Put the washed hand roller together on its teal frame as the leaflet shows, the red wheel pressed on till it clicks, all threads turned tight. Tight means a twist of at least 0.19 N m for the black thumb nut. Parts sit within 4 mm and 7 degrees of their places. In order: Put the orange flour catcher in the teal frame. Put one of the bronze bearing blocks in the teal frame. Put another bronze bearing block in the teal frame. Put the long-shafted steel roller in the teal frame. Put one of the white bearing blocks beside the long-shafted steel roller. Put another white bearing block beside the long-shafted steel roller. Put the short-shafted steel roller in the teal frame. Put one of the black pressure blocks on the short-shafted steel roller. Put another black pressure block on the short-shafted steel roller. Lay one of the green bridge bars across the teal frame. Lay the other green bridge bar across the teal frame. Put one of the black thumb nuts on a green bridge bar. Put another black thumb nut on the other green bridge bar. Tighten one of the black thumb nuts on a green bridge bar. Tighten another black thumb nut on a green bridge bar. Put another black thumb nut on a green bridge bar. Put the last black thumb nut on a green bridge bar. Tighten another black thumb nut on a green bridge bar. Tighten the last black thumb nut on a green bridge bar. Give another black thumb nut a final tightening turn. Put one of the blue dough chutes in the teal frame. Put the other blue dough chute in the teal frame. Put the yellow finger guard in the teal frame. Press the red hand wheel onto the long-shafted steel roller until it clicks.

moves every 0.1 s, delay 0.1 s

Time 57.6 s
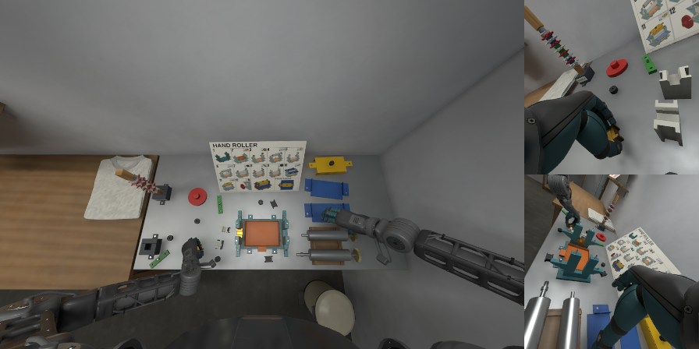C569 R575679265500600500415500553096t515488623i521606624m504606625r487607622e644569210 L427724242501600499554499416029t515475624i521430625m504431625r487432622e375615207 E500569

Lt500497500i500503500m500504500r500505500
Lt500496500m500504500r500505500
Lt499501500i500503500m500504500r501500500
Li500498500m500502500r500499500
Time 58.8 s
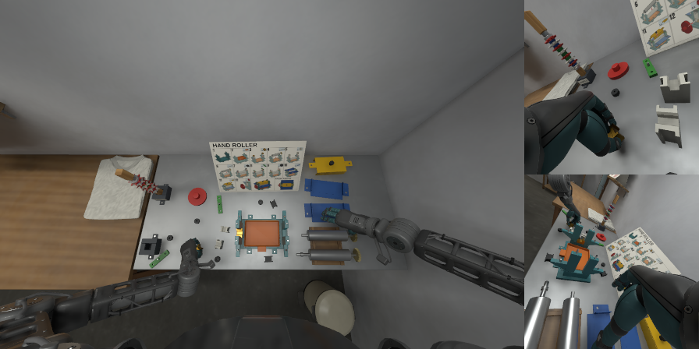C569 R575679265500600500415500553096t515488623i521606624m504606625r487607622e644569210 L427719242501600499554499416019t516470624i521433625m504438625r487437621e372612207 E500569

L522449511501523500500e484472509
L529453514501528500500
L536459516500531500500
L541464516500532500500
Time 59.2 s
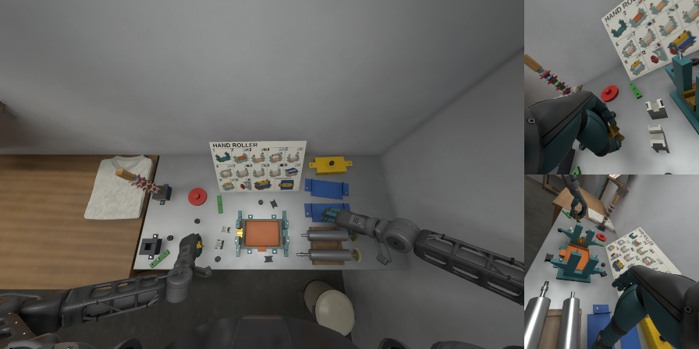C569 R575679265500600500415500553096t515488623i521606624m504606625r487607622e644569210 L437697247500600499520499402019t516470624i521433625m504438625r487437621e365600210 E500569

L545468516500533500500
L549471516500533500500
L551475515500532500500
L552478514501532500500
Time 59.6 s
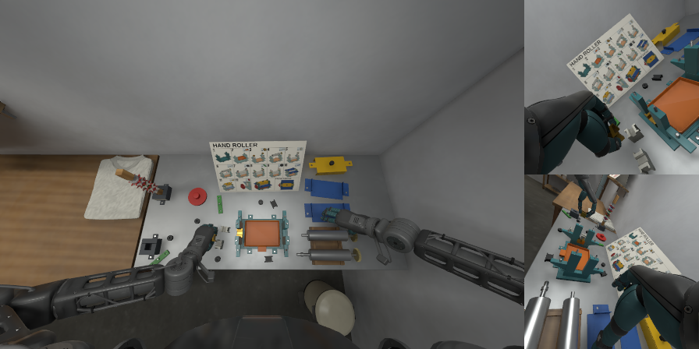C569 R575679265500600500415500553096t515488623i521606624m504606625r487607622e644569210 L454685253500600499479499402019t516470624i521433625m504438625r487437621e366600214 E500569

L553480512501532500500e516516532
L554483511500532500500e520516539
L555486510500533500500e525516543
L556489508500533500500e531515546
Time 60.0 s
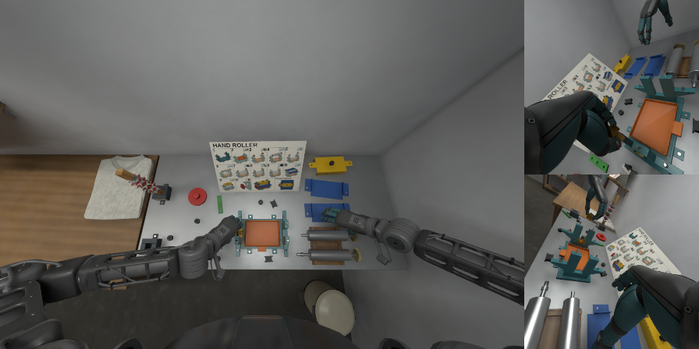C569 R575679265500600500415500553096t515488623i521606624m504606625r487607622e644569210 L476677259500600500438500422019t516470624i521433625m504438625r487437621e373607227 E500569

L557492505500532499500e536512549
L557495503500532499500e542508550
L557500499500532500500e546504549
L556504496500531500500e551501546
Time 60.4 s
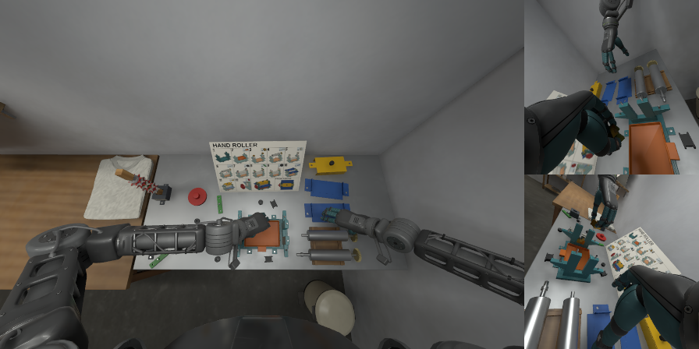C569 R575679265500600500415500553096t515488623i521606624m504606625r487607622e644569210 L500673261500600500409500459019t516470624i521433625m504438625r487437621e388612247 E500569

L553510492500526500500e552503537
L547515489500520500500
L533520489499511500500
L518522493499504499500t499488497
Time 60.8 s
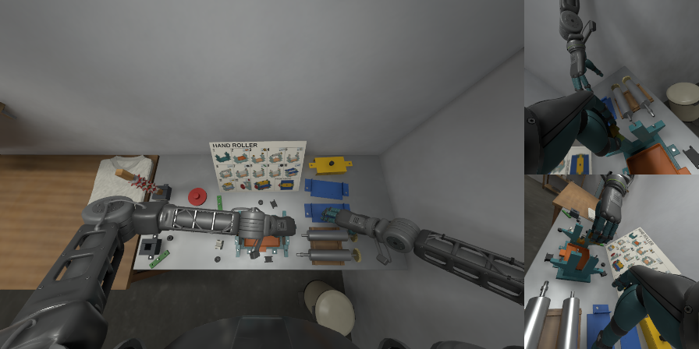C569 R575679265500600500415500553096t515488623i521606624m504606625r487607622e644569210 L522677258500600500400500496019t516470624i521433625m504438625r487437621e409614263 E500569

L506520496
L501515499
L500508500501500500500
hold
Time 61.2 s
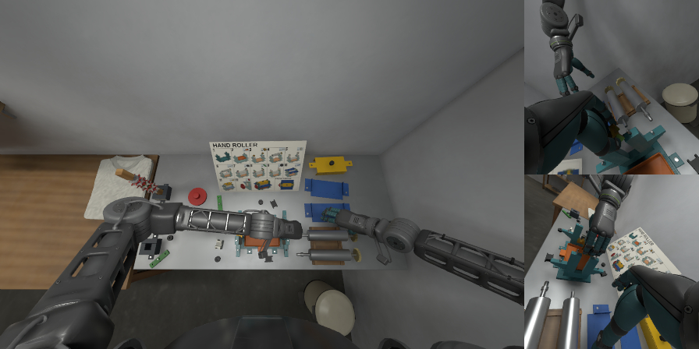C569 R575679265500600500415500553096t515488623i521606624m504606625r487607622e644569210 L527686256500600499400500500019t515470624i521433625m504438625r487437621e415618262 E500569

hold
hold
L499501501500502500500
L499502502500505499500
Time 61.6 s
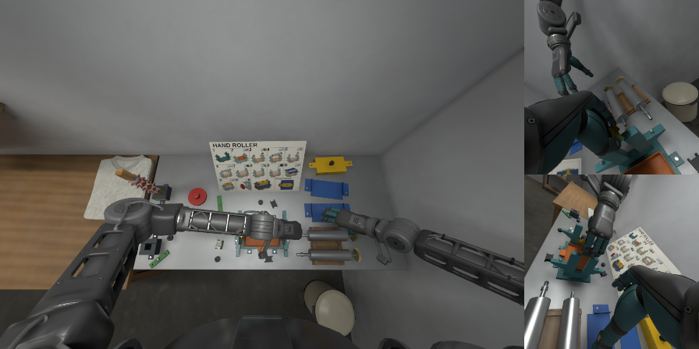C569 R575679265500600500415500553096t515488623i521606624m504606625r487607622e644569210 L527686256500600500400500500019t515470624i521433625m504438625r487437621e415618262 E500569

L499503502501507499500
L498503501501507499500
L499504500500506499500
L499508501500504499500
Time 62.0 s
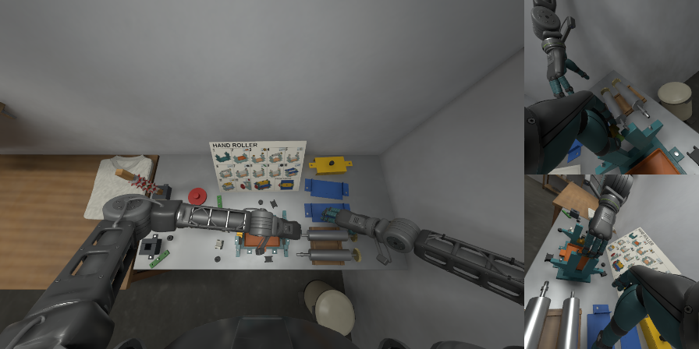C569 R575679265500600500415500553096t515488623i521606624m504606625r487607622e644569210 L526688257502600500400502510019t515470624i521433625m504438625r487437621e415616264 E500569

L500515500
L499523499500501500500
L499531500
L499534501
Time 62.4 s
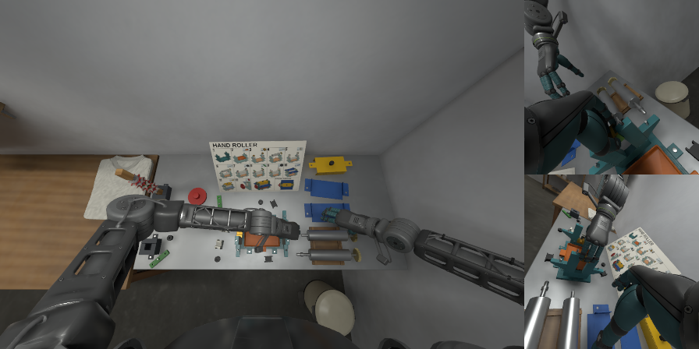C569 R575679265500600500415500553096t515488623i521606624m504606625r487607622e644569210 L526695257503600500401503513019t515470624i521433625m504438625r487437621e416616264 E500569

L499535501
L499533501
L499526501e510506498
L499517501i500508498m500502500
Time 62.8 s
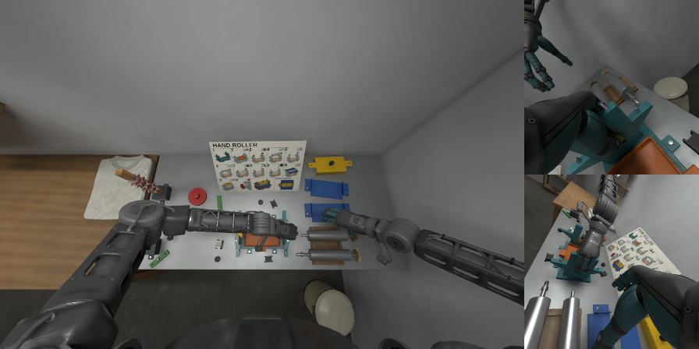C569 R575679265500600500415500553096t515488623i521606624m504606625r487607622e644569210 L526709257503600500401503513019t515470624i521433625m504438625r487437621e420621261 E500569

L499508501
hold
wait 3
Ri501500500r500492501
Ri502500500m501500500r500462496
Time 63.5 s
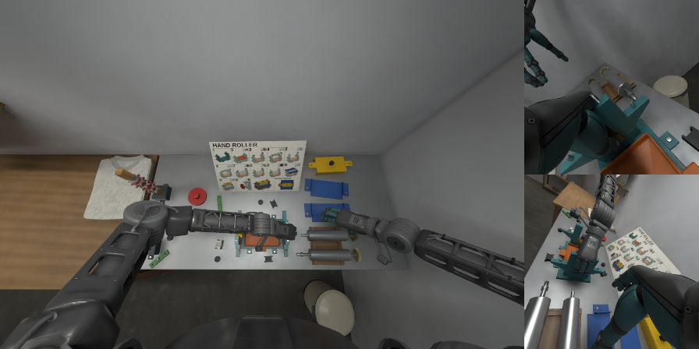C569 R575679265500600500415500553096t515488623i521606624m504606625r487607622e644569210 L526712257503600500401503512019t515470624i521433625m504438625r487437621e422622261 E500569

Ri502500500m502500500r502437471
Rm502500500r502447450
Rr503474454
Rr501496474
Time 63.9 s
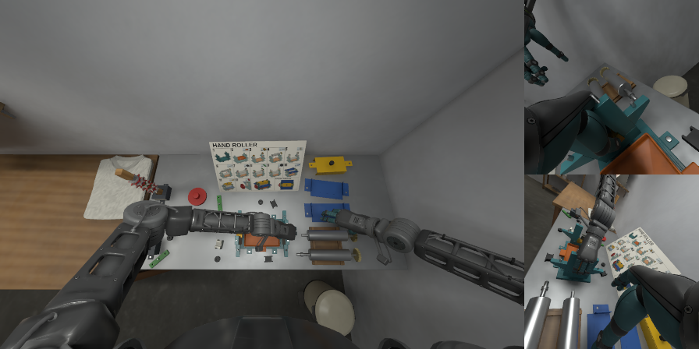C569 R575679265500600500415500553096t515488623i523606624m506606625r489540583e644569210 L526712257503600500401503512019t515470624i521433625m504438625r487437621e422622261 E500569

hold
Rr500501496
R499502497500502500500t500511501i500485501m500488500 Lt500494499i500504499m500501500r500501500
R498506490500504500500t500512501 Lt500501500i500501500m500501500r500501500
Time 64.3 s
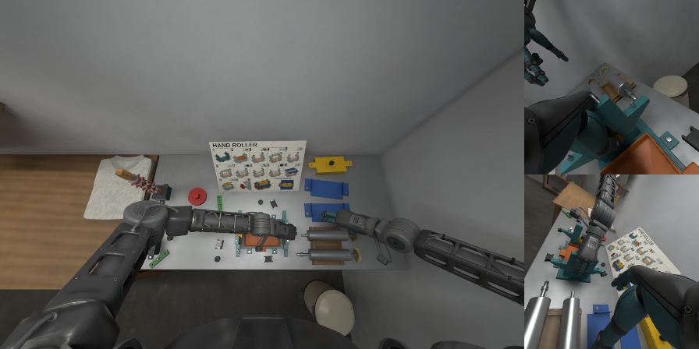C569 R575679265500600500415500553096t515488623i523606624m506606625r490540567e644569210 L526712257503600500401503512019t515470624i521433625m504438625r487437621e422622261 E500569

R497509485500506500500t500514501i501488500m500488500 Lt500502500i500498500m500498500r500498500
R498508486500508500500t500511500m500489500 Lt500504500i500496500m500495500r500496500
R498506488500508500500t500505500i500496500m500495500 Lt500507500i500493500m500491500r500491500
R500505489500508500500t500504500m500495500
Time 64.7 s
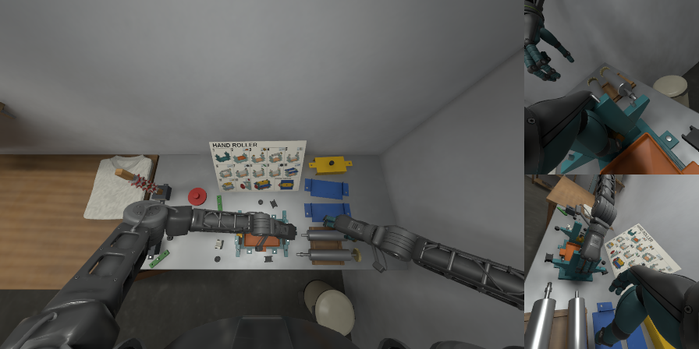C569 R574682260500600500420500560072t515504625i524590625m506591625r490540566e644569209 L526712257503600500401502512024t515472625i521431625m504436625r487435622e422622261 E500569

R500505489500509500500t500509500i499494500m500496499r500500499 Li500499500r500496500
R500505489500509500500t500501500i500499500m500499500 Li500502500
R499505489500509500500t500499500m501500500
R502508483500514500500m500501500
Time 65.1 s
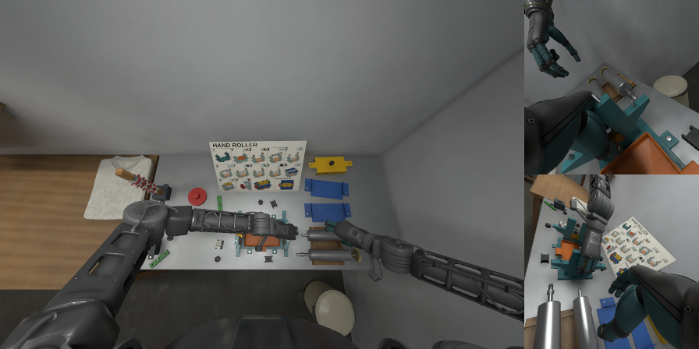C569 R574684255501600500428500569059t515511625i523585625m506586625r490541566e644569208 L526712257502600500401502512035t515478625i521427626m504429625r487428622e422622261 E500569

R504511476500519501500r500500501
R506513472500523501500 L500496499
R508517471500527501500 L500484500
R509523471500530501500 L499468501
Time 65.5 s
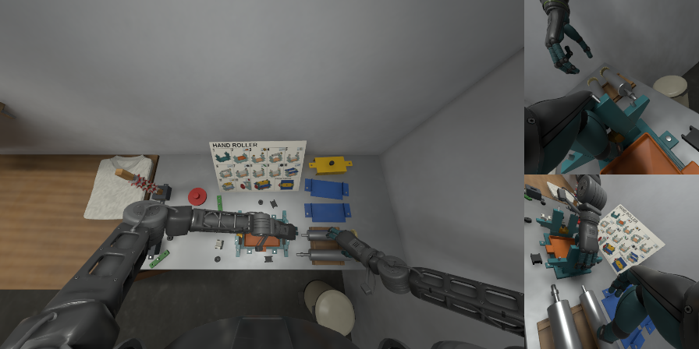C569 R576688246500600500447500585064t515508625i524586625m506586625r490540566e644570207 L526711257503600500401503512035t515478625i521428626m504429625r487428622e422621261 E500569

R508531476499531501500 L497451500
R505535484499529500500 L492443498500499500500
R503534492499523500500 L483449498500496500500
R501529496500516500500 L471462499500493501500
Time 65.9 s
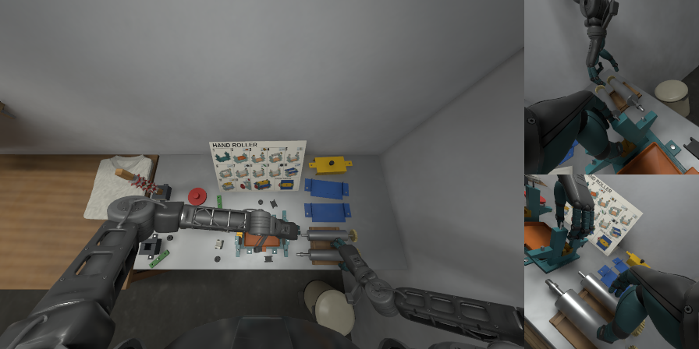C569 R579700236499600499487501599064t515507625i524586625m506587625r490540566e642583208 L525693257503600500401503512035t515478625i521428626m504429625r487428622e415616264 E500569

R501522498500508499500 L457477500499490501500
R500514500 L444488502499488500500e445482476
R500507500 L435496505499487500500
R500502500500500500500 L432500507500487501500
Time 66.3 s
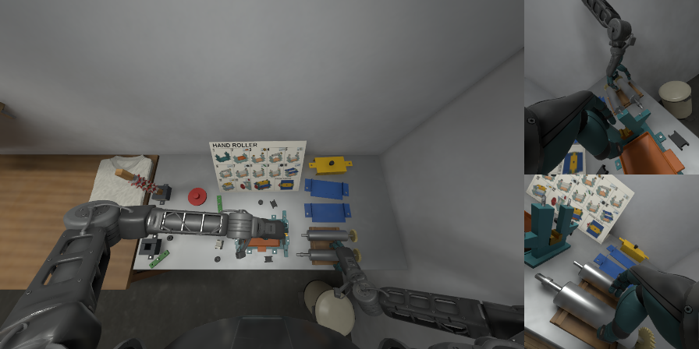C569 R579709235499600499502501600064t515507625i524586625m506587625r490540566e639593208 L508682257502600500400502499035t515478625i521428626m504429625r487428622e396610257 E500569

L432502509500486501500
L432502510499486501500
L432501511499487501500
L432499512500487500500
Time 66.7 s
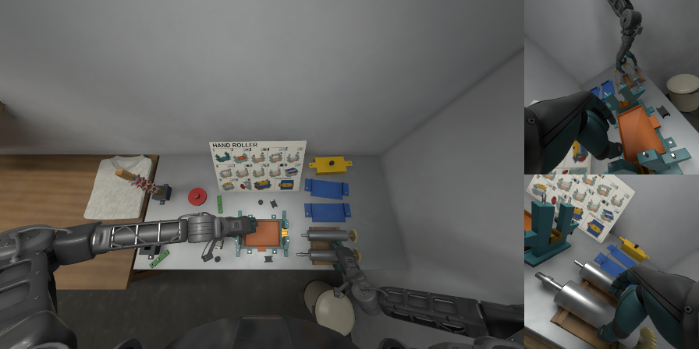C569 R579710235499600499502501600064t515507625i524586625m506587625r490540566e639593208 L476682261501600500403501476035t515478625i521428626m504429625r487428622e370594236 E500569

L433498513500486500500
L433497513499487501500
L437496514499489501500
L445495514500491501500
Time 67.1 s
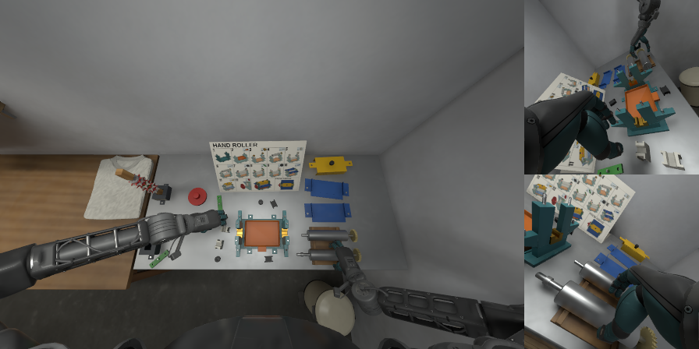C569 R579710235499600499502501600064t515507625i524586625m506587625r490540566e639593208 L451681265501600500408501460035t515478625i521428626m504429625r487428622e362583224 E500569

L462499510500495500500
L479502506500498500500
L492503502
L498501500
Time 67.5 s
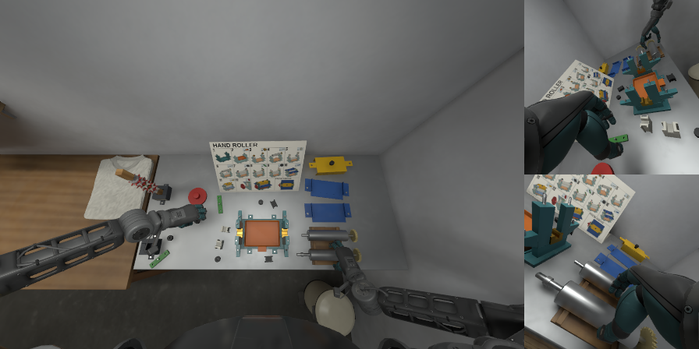C569 R579710235499600499502501600064t515507625i524586625m506587625r490540566e639593208 L434680270501600500412501452035t515478625i521428626m504429625r487428622e359575216 E500569

hold
hold
R500502500
R501513500
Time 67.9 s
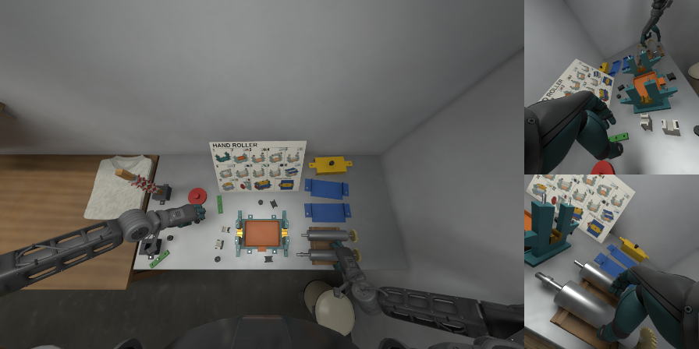C569 R579710235499600499502501600064t515507625i524586625m506587625r490540566e639593208 L434680270501600500412500452035t515478625i521428626m504429625r487428622e359575215 E500569

R502525500
R501527500
R500521500
R501512500
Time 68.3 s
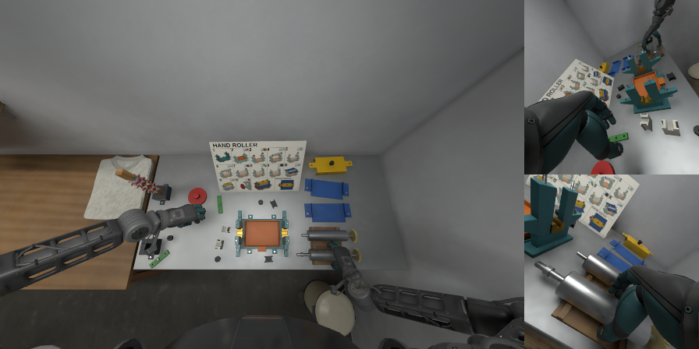C569 R580719235499600499502501600064t515507625i524586625m506587625r490540566e637599209 L434680270501600500412500452035t515478625i521428626m504429625r487428622e359575215 E500569

hold
hold
hold
Rt500504500i500495500m500495500
hold
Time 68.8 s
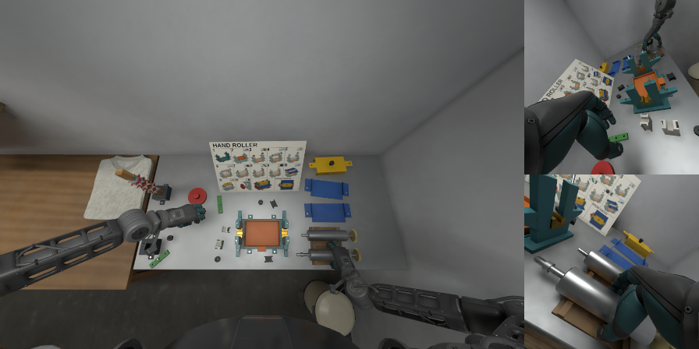C569 R580721235499600499502501600064t515507625i524586625m506587625r490540566e636601209 L434680270501600500412500452035t515478625i521428626m504429625r487428622e359575216 E500569

Rt500504500i500495500m500495500
Rt500504500i500495500m500495500
Rt500504500i500495500m500495500
Rt500504500i500495500m500495500
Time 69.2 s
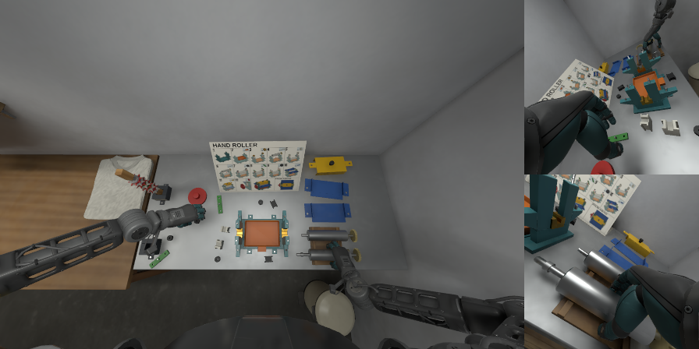C569 R580721235499600499502501600052t515513625i524579625m506579625r490540566e636601209 L434680270501600500412500452035t515478625i521428626m504429625r487428622e359575216 E500569

Rt500504500i501500500m500501500
Rt500504500i500501500
Rt500504500
Rt500505500
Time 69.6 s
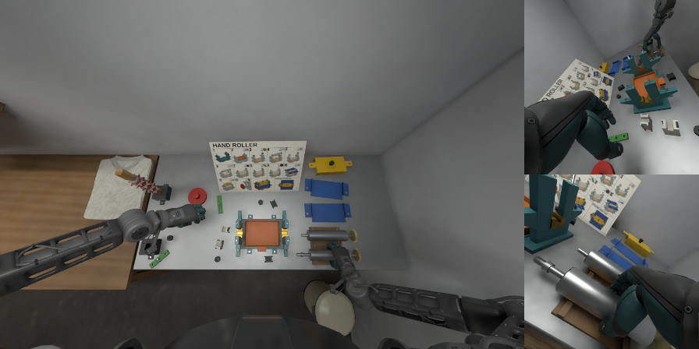C569 R580721235499600499502501600048t515516625i524578625m506579625r490540566e636601209 L434680270501600500412500452035t515478625i521428626m504429625r487428622e359575216 E500569

Ri500496500m500497500r500500499
Rt501514497i499491499m500492499r500500497
Rt502523494i499486498m500488497
Rt502525493m500488497r500500497
R499497500t502526493i499485497m500487497r500500497
R499487500r500500497
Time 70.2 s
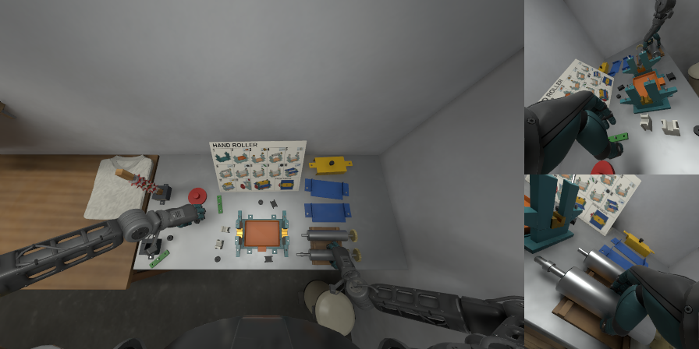C569 R580721235499600499502501600043t515520624i524577625m506578625r490541563e636601209 L434680270501600500412500452035t515478625i521428626m504429625r487428622e359575216 E500569

R499474500r500500497
R497460499r500500497
R490449497
R475449494r500501497
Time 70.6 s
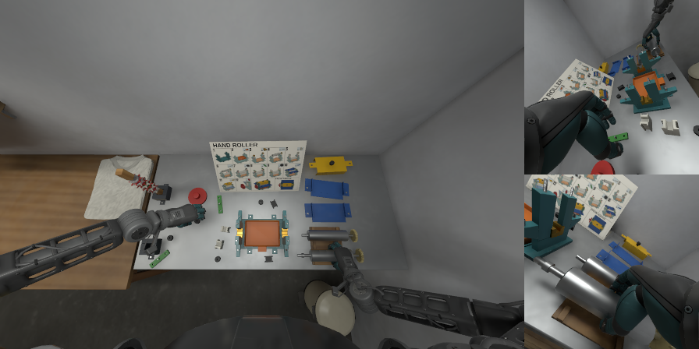C569 R579712235500600499502501600043t515519624i524577625m507577625r490541559e639595208 L434680270501600500412500452035t515478625i521428626m504429625r487428622e359575215 E500569

R462455493
R452463496e493516505
R448469501r500501499e487528508
R446474508
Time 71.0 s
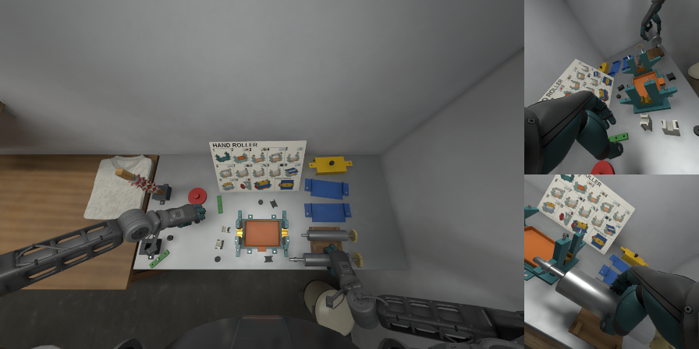C569 R565694232500600499502501600043t515519624i524577625m507577625r490542557e640593208 L434680269501600500412500452035t515478625i521428626m504429625r487428622e359575216 E500569

R446476511
R446479515 L500501500
R447480518500499500500
R447481522e462544518
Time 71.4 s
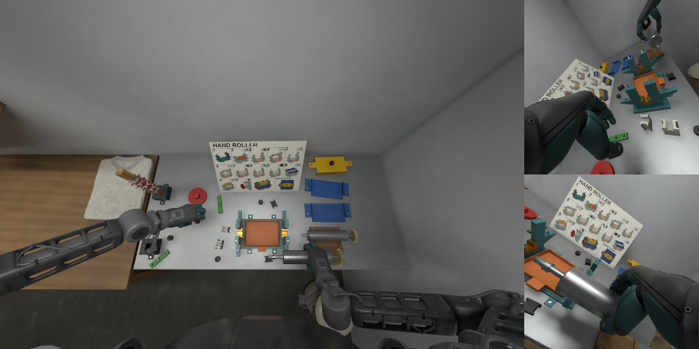C569 R543686236500600499502501600043t515519624i524577625m507577625r490542556e630610211 L434680270501600500412500452035t515478625i521428626m504429625r487428622e359575216 E500569

R448481525e457541521
R449482527501499501500e454536523
R450484529e453532523
R452488531e452526523
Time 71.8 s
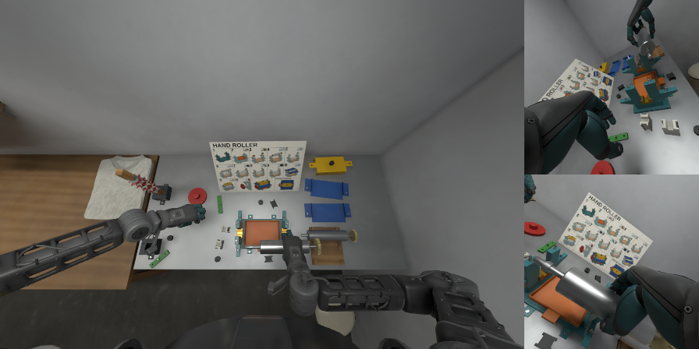C569 R518678247499600499500501600043t515519624i524577625m507577625r490542556e608631222 L434681270500600500412500452035t515478625i521428626m504429625r487428622e359575216 E500569

R456494531e455520521
R470507522e469511513
R485518512e485506504
R496521503e496502499
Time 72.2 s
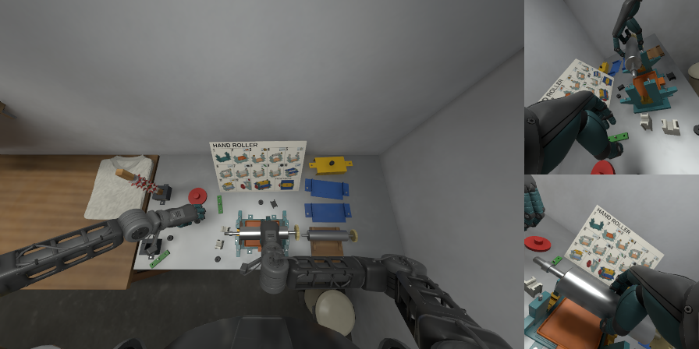C569 R503678258499600500500500600043t515519624i524577625m507577625r490542556e595636227 L434680270500600500412500452035t515478625i521428626m504429625r487428622e359575216 E500569

R500516501e499501498
R500507501e501500499
Re500499499
hold
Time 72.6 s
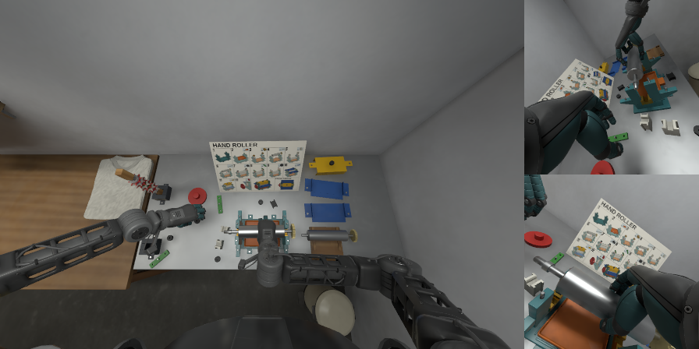C569 R502686259499600500500500600043t515519624i524577625m507577625r490542556e594637227 L434680270501600500412500452035t515478625i521428626m504429625r487428622e359575216 E500569

hold
hold
hold
R502503501500501500500
R504510501
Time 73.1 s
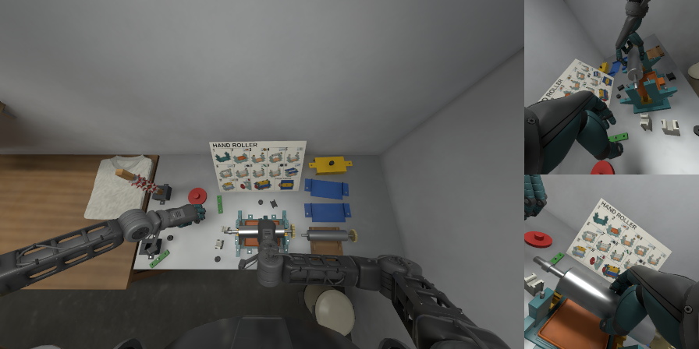C569 R502686259499600500500500600043t515519624i524577625m507577625r490542556e594637227 L434681270501600500412500452035t515478625i521428626m504429625r487428622e359575216 E500569

R504521500499501500500
R501528500e498502498
R499534500e495503498
R499534501e494503498
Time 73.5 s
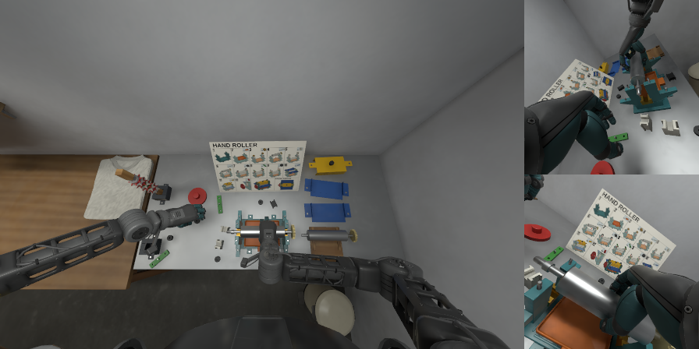C569 R503695259499600499502501600043t515519624i524577625m507577625r490542556e594637225 L434681270501600500412500452035t515478625i521428626m504429625r487428622e359575216 E500569

R500529500e495502497
R500522500e495502498
R500514500e496502499
R501510501
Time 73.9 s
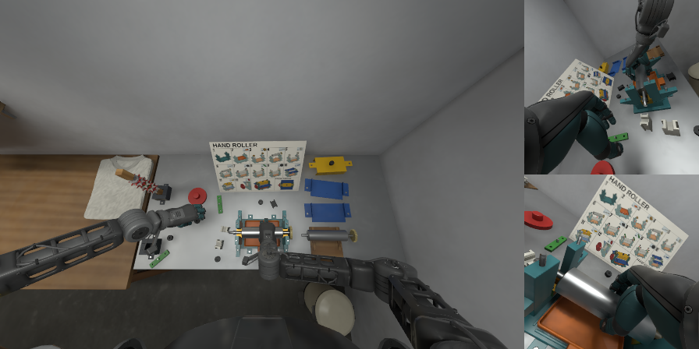C569 R503709259499600499502501600043t515519624i524577625m507577625r490542556e592639224 L434681270501600500412500452035t515478625i521428626m504429625r487428622e359575216 E500569

R500507501
R500506501
R500503501
hold
